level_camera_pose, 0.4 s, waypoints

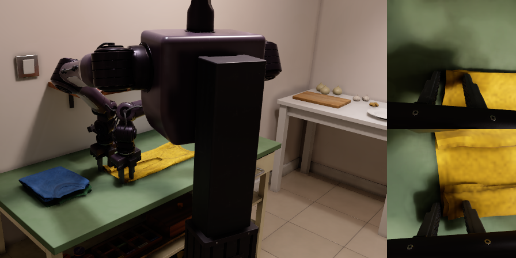R -233 696 1380, -3 98 20, 69 -13 72, 35. L -339 695 1481, -9 96 26, 70 -12 71, 35. Base. Camera 1492, 1 33 94, 100 -4 0
R442674595497598520569487572035 L415674620491596526570488571035 B500500500

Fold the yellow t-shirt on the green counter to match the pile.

R443674596500597523569483571025 L416674622494596529570484569025 B500499500
